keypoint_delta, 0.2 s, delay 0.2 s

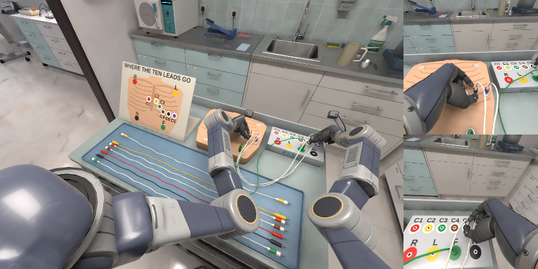R 491 544 510, -34 87 36, 72 -1 69, 9, tips 15 30 124, 15 63 125, 6 44 76, -10 41 66, -21 39 59. L 204 540 534, 57 81 -9, -20 3 -98, 8, tips 16 -30 124, 16 -64 126, 7 -43 70, -10 -41 65, -21 -39 59. Base. Camera 618, 0 71 70, 100 0 0

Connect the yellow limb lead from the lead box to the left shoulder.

R484467480517510490510510485t501503500i501497499m500500499r500500499l500500500 L450460498472518510471518501t500498500i500504498m500500503r500500501l500500501 B500500500
